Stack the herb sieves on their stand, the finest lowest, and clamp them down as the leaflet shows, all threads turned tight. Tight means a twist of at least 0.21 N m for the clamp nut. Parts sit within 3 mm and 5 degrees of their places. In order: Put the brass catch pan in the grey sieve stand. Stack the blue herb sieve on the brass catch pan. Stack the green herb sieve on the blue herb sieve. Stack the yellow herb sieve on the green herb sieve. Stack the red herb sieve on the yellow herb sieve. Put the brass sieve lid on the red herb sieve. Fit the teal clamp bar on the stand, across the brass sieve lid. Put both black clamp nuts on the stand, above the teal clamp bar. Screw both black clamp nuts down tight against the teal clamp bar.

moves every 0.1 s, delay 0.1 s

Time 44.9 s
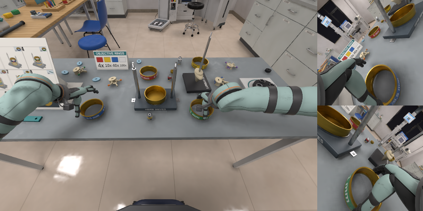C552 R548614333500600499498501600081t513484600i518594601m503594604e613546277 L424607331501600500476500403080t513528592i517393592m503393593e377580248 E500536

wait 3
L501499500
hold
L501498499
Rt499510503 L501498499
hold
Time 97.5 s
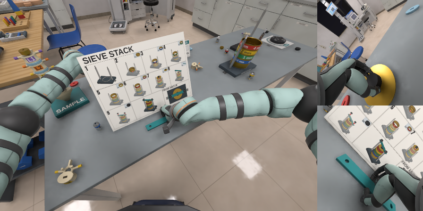C552 R508623322500600500452500588012t514522591i515556592m505537555e591556292 L414616382500600499527499404031t513484604i517439605m503440605e409571286 E500536

R503473498 L500492498
R510465497 L501483498
R521460497 L501472498t501484496i500510498
R530461495 L502463498500502501500t501483496m501506498
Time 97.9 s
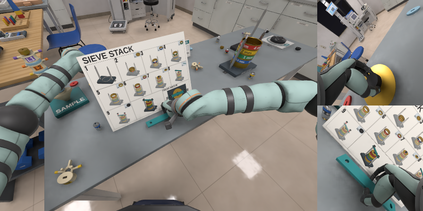C552 R512611322500600500452500588013t514522591i515556592m505537553e597546289 L414612382500600499527499404031t513483604i518439605m503440605e408568285 E500536

R537465494 L503456498500505501500e498480503
R541469493 L507455497500510500500e498480503
R542471492 L512458496500514500500e500483504
R543472490500500500500 L517462495501516500500e503486504
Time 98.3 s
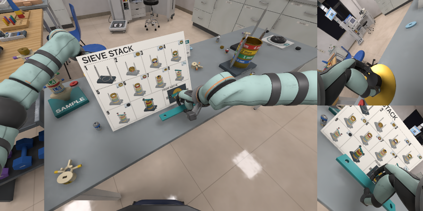C552 R528596319500600500452500588013t514522591i515556592m505537553e612535276 L416593381499600500516500401031t512483604i518439605m504440605e406560286 E500536

R543473489 L521464494501517500500e505487504
R542471488 L523464493500517500500
R541471487 L523465493500517499500
R538472487 L523465492500515499500
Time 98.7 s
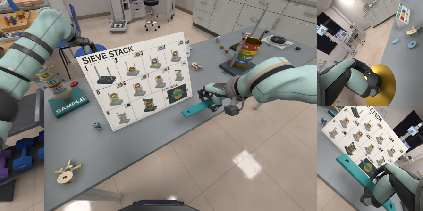C552 R546584315500600500452500588013t514522591i515556592m505537553e624529257 L425578380499600500490500400031t512483604i518439605m504440605e407554288 E500536

R532474487 L524464490500511500500
R525478490 L525467487500507500500
R517484493 L525474485
R509491495 L520483485
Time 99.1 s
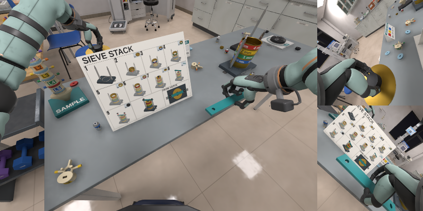C552 R559575311500600500452500588013t514522591i515556592m505537553e629526243 L436564376499600501475500403031t512483604i518439605m504440605e408549289 E500536

R503496498 L514492487
R500497499 L508498491
L503499495
hold
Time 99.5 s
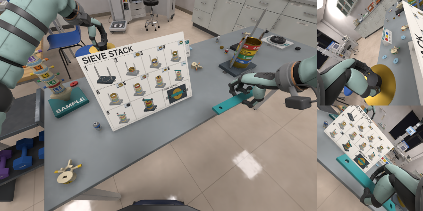C552 R561573310500600500452500588013t514522591i515556592m505537553e629526242 L442562371500600500475500403031t512483604i518439605m504440605e407549288 E500536

Lt502483496
hold
hold
hold
R499499499 L499498499
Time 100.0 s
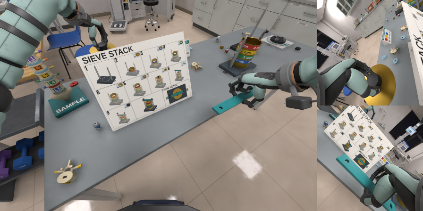C552 R561573310500600500452500588013t514522591i515556592m505537553e629526242 L442562371500600500475500403031t513483604i518439605m504440605e407549288 E500536

hold
R499498499
hold
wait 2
B501497501
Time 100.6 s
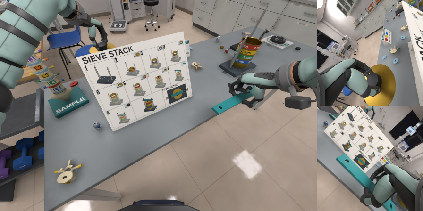C552 R561573311500600500452500588013t514522591i515556592m505537553e629526242 L442562371500600500475500403031t513483604i518439605m504440605e407549288 E500536

B504491502
B507485504
B509478505
B512472507
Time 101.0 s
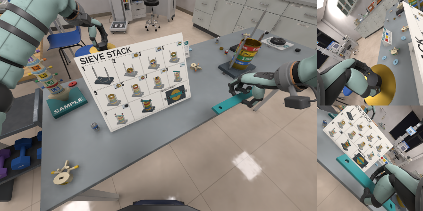C552 R561573311500600500452500588013t514522591i515556592m505537553e630526243 L442562372500600500475500403031t513483604i518439605m504440605e409550289 E500536

B515467508
Lt503483496i499511497 B517462509
B519456511
B521452512
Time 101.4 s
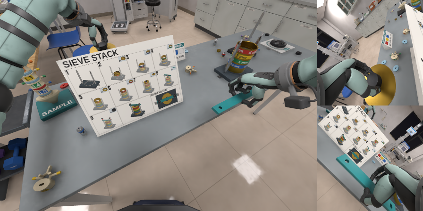C552 R561573311500600500452500588013t514522591i515556592m505537553e630526243 L442562372500600500475500403031t514483604i518440605m504440605e408549289 E500536

B522448513
B524444514
L501498498 B526441515
B527439515
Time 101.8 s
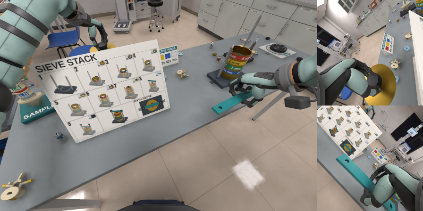C552 R561573311500600500452500588013t514522591i515556592m505537553e629526243 L442562372500600500475500403031t514483604i518440605m504440605e408550289 E500536

B528437515
B528436516
B528435516
B529435516
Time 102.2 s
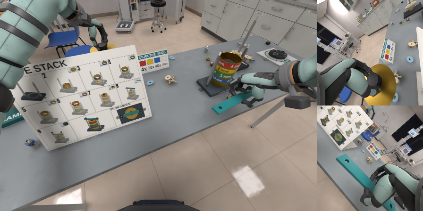C552 R561573311500600500452500588013t514522591i515556592m505537553e629526242 L442562371500600500475500403031t514483604i518440605m504440605e408550288 E500536

B529436516
Lt500483497 B528437516
B527439515
B526442514
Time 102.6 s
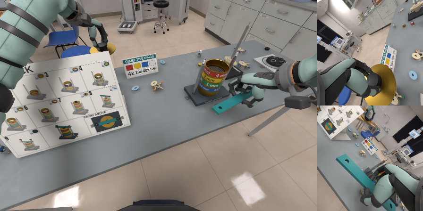C552 R560574311500600500452500588013t514522591i515556592m505537553e628526242 L442562371500600500475500403031t513484605i518440605m504440605e407549288 E500536

B524444514
B523447513
B521452512
B519456511
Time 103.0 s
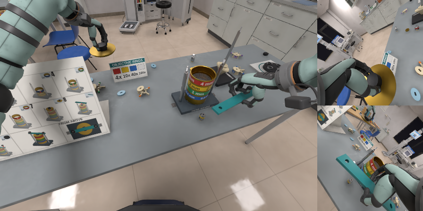C552 R560574311500600500452500588013t514522591i515556592m505537553e628526242 L442562371500600500475500403031t513484605i518440605m504440605e407549288 E500536

B517461510
B514467508
B512473507
B509478506
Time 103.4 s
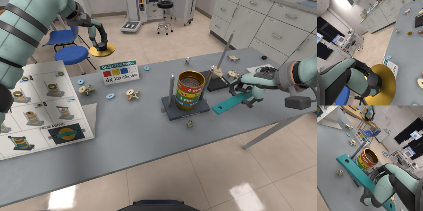C552 R560574310500600500452500588013t514522591i515556592m505537553e628526242 L442562371500600500475500403031t513484605i518440605m504440605e406549288 E500536

B507484504
B504491502
hold
hold
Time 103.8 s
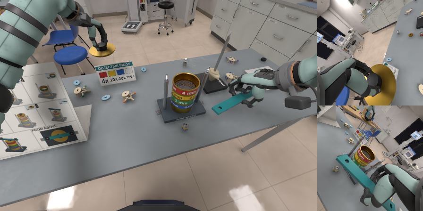C552 R560574310500600500452500588013t514522591i515556592m505537553e628526242 L442562371500600500475500403031t513484605i518440605m504440605e406549288 E500536

hold
hold
hold
L511498497
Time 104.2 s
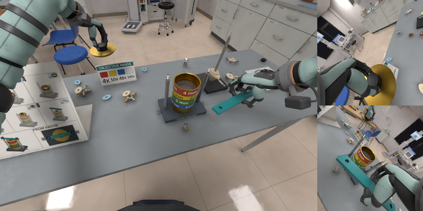C552 R561573311500600500452500588013t514522591i515556592m505537553e629526242 L442562371500600500475500403031t513484605i518440605m504440605e408550289 E500536

L522497494
Rt501508497i501490494 L534496492
L543495490499500500500
L549494489
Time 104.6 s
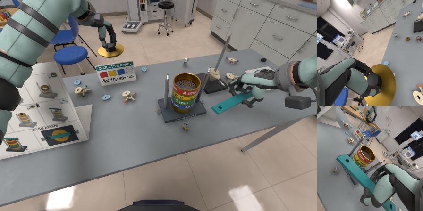C552 R561573311500600500452500588013t515521591i514555591m505537553e629526242 L456561369500600500475500403031t513484605i518440605m504440605e413549291 E500536

L552493487499500499500
L553492486
L551491485499500499500
L550490482
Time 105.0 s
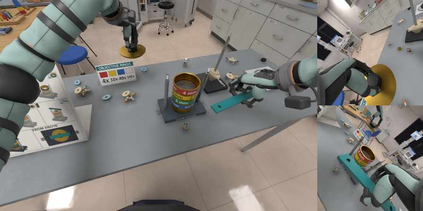C552 R560573311500600500452500588013t515521591i514555591m505537553e629526242 L477559365500600499476499403031t513484605i518440605m504440605e422547294 E500536

L550489480
L549492478499500499500
L548495475
L546498473
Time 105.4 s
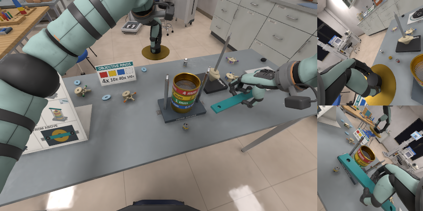C552 R560574311500600500452500588013t515521591i514555591m505537553e629526242 L502556355501600497476497403031t513484605i518440605m504440605e438541297 E500536

L544502471499500499500
L542507470t502482496i499510498
L539513471
L529522478499501499500
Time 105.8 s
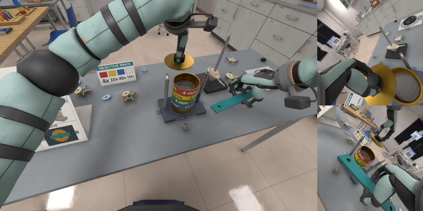C552 R560574311500600500452500588013t515521591i514555591m505537553e628526243 L520559344501600496476497403031t513483605i518440605m504440605e447541297 E500536

L517527486
L507523493
L501516497
Rt499508497i502490496 L499507499
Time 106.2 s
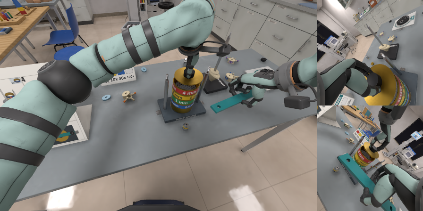C552 R560573311500600500452500588013t515521591i514555591m505537553e628526243 L527571339502600495475496403031t513483605i518439605m504440605e451547297 E500536

hold
hold
hold
hold
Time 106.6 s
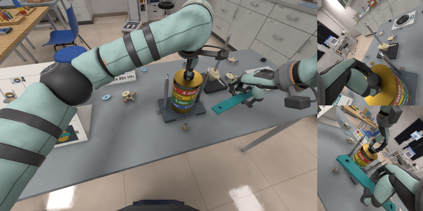C552 R560573311500600500452500588013t514521591i515555592m505537553e628526243 L527572339502600495475496403031t513483605i518439605m504440605e451548297 E500536

hold
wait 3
L498498498
hold
hold
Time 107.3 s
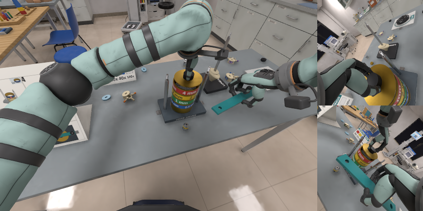C552 R560573311500600500452500588013t514521591i515555592m505537553e628526243 L527572339502600495475496403031t513483605i518439605m504440605e451548297 E500536

hold
L497500498
L496503497501500500500
L497504498502500500500
L499504499
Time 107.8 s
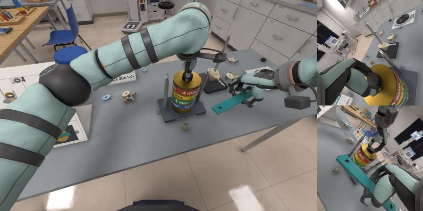C552 R560573311500600500452500588013t514521591i515555592m505537553e628526243 L526574339502600497475497403031t513483605i518439605m504440605e450549297 E500536

L499503498
L499502498
L499501499t500483496m500505499
hold
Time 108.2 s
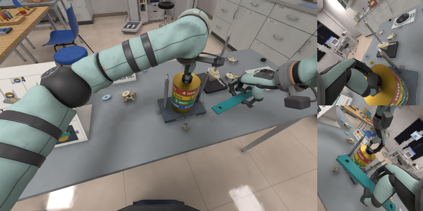C552 R560574311500600500452500588013t514521591i515555592m505537553e628526243 L526575339502600497475497403031t513483605i518439605m504440605e449550297 E500536

hold
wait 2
Lt501491498i500505499m500503499
L499497498t501500500i500501500m500501500
L499496498t500501500i500499500m500499500
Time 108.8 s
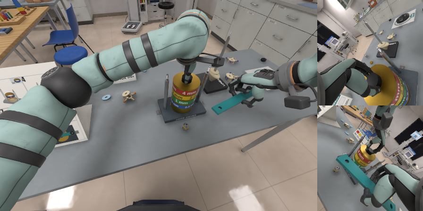C552 R560574311500600500452500588013t514521591i515555592m505537553e628526243 L526575339502600497475498403032t512484605i518439605m503440605e450550297 E500536

L498496499t500501500i500498500m500498500
L498496499t500501500i500498500m500497500
L499496499t500502500i500497500m500497500
L499493499500499499500t500507500i500493500m500492500
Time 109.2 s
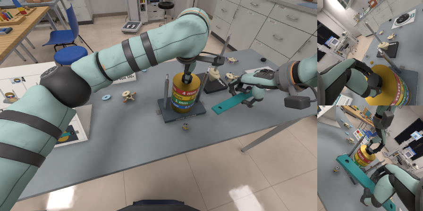C552 R560573311500600500452500588013t514521591i515555592m505537553e628526243 L526574339502600497475497403036t513486605i518437605m503437606e450549297 E500536

R498497500 L497489500t500506500i500494500
R492495505500501500500 L487485505500498500500t500504500m500496500
R484493511500503500500 L476483511501497501500t500501500
R476491519500505500500 L464485518501497500500
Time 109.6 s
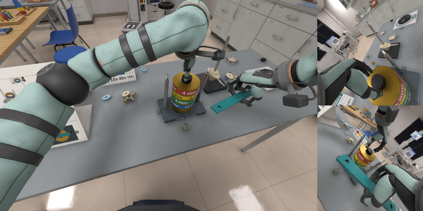C552 R558573313500600499453500588013t514521591i515555592m505537553e626526248 L522570341502600497478498403048t513491605i518431605m503430606e446546297 E500536

R469489524500505500500 L456488522500496500500
R465487528501506500500 L453489524500495501500
R464487529501507500500 L453490523501496501500
R464487529501507500500 L453491522501496500500
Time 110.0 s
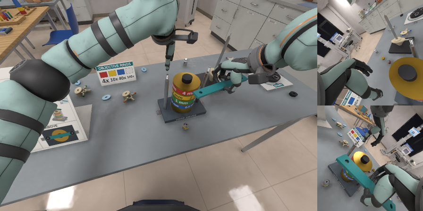C552 R545568324500600499461501592013t514522591i515555592m505537553e616525266 L504565351502600498484498401048t513491605i518430605m503430606e434545296 E500536

R464487528501507500500 L453491522501496500500
R467489526501506500500 L452491521501495501500
R472493522501505501500 L452490520500495501500
R482499513501504501500 L453490520500496501500
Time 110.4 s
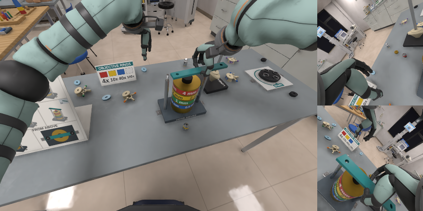C552 R530564336500600499470501595013t514522591i515555592m505537553e602523280 L483562361502600499490499400048t513491605i518430605m503430606e424545295 E500536

R492505505e490501508 L453490519501496501500
R498504501501501500500 L453489519501495501500
L454488520501495500500
L454488521501496500500
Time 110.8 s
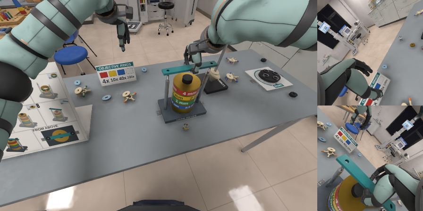C552 R526566339499600500473500596013t514522591i515555592m505537553e600523281 L464559369501600499496499400048t513491605i518430605m503430606e419544293 E500536

L454488521501496501500
L459489518501497501500
L466489515
L476492510
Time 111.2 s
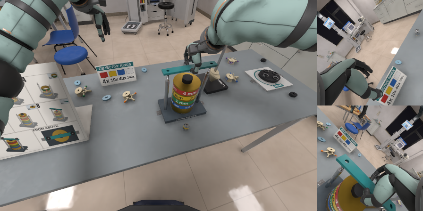C552 R527567339499600500473500596013t514521591i515555592m505537553e600523281 L444554379501600499501499400048t513491605i518430605m503430606e418540292 E500536

L485494506
L493496502
hold
hold
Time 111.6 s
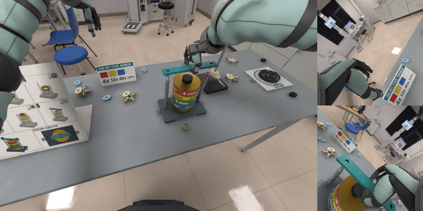C552 R527566339499600500473500596013t514522591i515555592m505537553e600523282 L436552383501600500502500400048t513491605i518430605m503430606e421537293 E500536

hold
hold
L501499497
L502499497
hold
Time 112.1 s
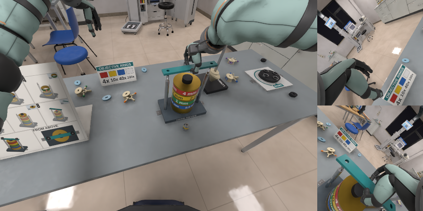C552 R527566339499600500473500596013t514521591i515555592m505537553e600523281 L437552383501600500502500400048t513491605i518430605m503430606e421537293 E500536

L501498497
hold
hold
R501500499
R501501499
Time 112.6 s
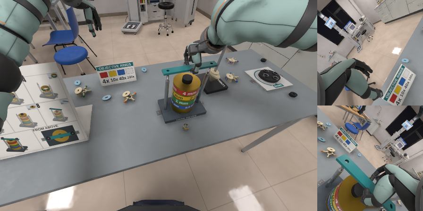C552 R527567339499600500473500596013t514521591i515555592m505537553e600523281 L437552383501600500502500400048t513491605i518430605m503430606e421537293 E500536

R501502499
R500502499
R500502499
R500502499
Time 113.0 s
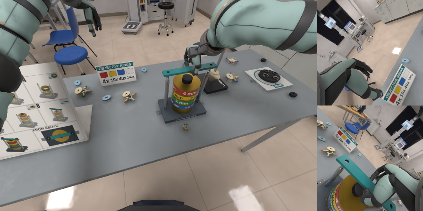C552 R527568339499600500473500596013t514522591i515555592m505537553e600524282 L437552383501600500502500400048t513491605i518430605m503430606e421537293 E500536

R500502498
R500502498
hold
hold
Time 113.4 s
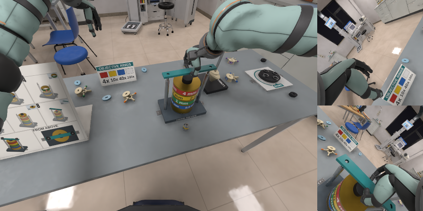C552 R527570339499600500473500596013t514522591i515555592m505537553e600524282 L437552383501600500502500400048t513491605i518430605m503430606e421537293 E500536

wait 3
R500500499
R500503499
R500504499
R500505499
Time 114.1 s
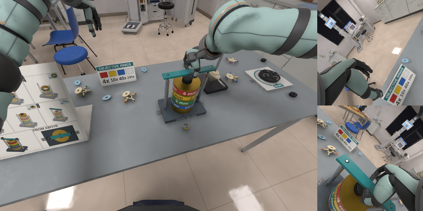C552 R527571339499600500473500596013t514522591i515555592m505537553e600525282 L437552383501600500502500400048t513491605i518430605m503430606e421537293 E500536

R500504498
R500502498
R501501499
hold
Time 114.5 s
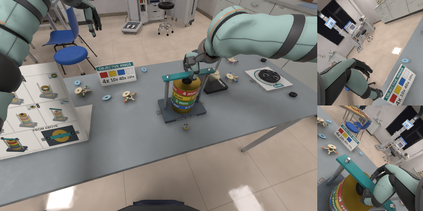C552 R527574339499600500473500596013t514521591i515555592m505537553e601526282 L437552383501600500502500400048t513491605i518430605m503430606e421537293 E500536

R500498499
R498498499
R498499499
R500499500
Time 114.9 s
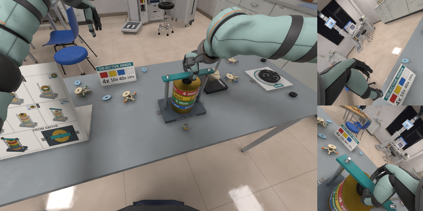C552 R526574339499600500473500596013t514521591i515555592m505537553e600526283 L437552383501600500502500400048t513491605i518430605m503430606e421537293 E500536

R501499498
R501498496
R501498498
R500499499
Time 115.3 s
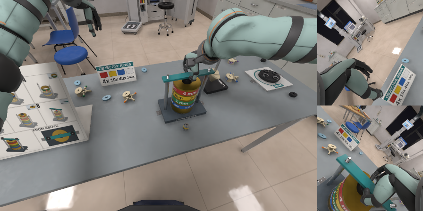C552 R527574339499600500473500596013t514522591i515555592m505537553e601526282 L437552383501600500502500400048t513491605i518430605m503430606e421537293 E500536

R500501499
R500503499
R500502499
hold
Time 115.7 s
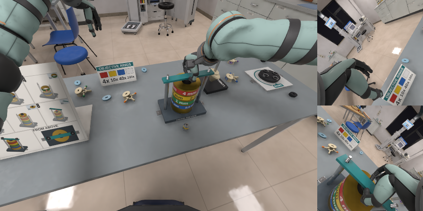C552 R527575339499600500473500596013t514521591i515555592m505537553e601527283 L437552383501600500502500400048t513491605i518430605m503430606e421537293 E500536

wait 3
Rt500504499i500495498
R500498499t500500501i500499500
R500497499t500499500i500501500
Rt500498500i500502500
R500497499t500498500i500502500
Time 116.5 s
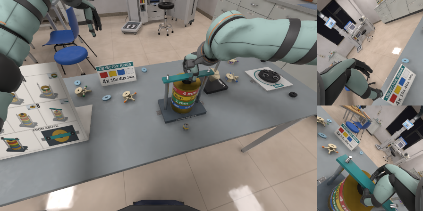C552 R527575339499600500473500596015t514520592i515557592m505537553e601527283 L437552383501600500502500400048t513491605i518430605m503430606e421537293 E500536

R500495499t500497500i500503500
R500492499t499494499i499507499m500499503
R500488498t499496499m500500505
R500478498m500500505
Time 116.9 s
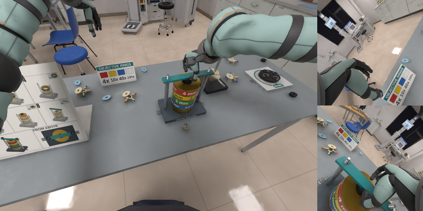C552 R527572339499600500473500596023t513515591i514563591m505537556e600526282 L437552383501600500502500400048t513491605i518430605m503430606e421537293 E500536

R500468499m500500505
R500462499m500500504
R500462499m500500503
R500470499m500500502
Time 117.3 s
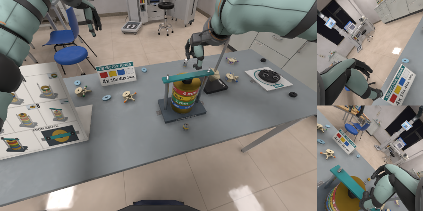C552 R527559339499600500473500596024t513514591i514564591m505537561e600521281 L437552383501600500502500400048t513491605i518430605m503430606e421537293 E500536

R500480499
R500490499
hold
R500498498
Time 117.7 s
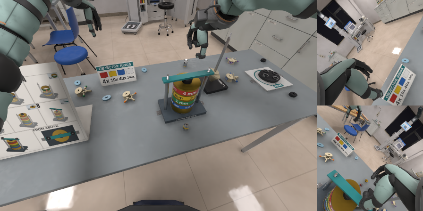C552 R527552339499600500473500596024t513514591i514565591m505537562e598517280 L437552383501600500502500400048t513491605i518430605m503430606e421537293 E500536

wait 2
R500499499
B501498499
B505490495
B510480489
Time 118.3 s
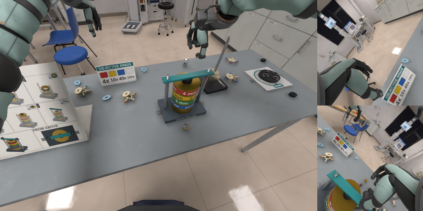C552 R527552339500600500473500596024t513514591i514565591m505537562e601517281 L437552383501600500502500400048t513491605i518430605m503430606e423537294 E500536

R506500501500500500500 B515470483
B520461477
B524453474
B526447471
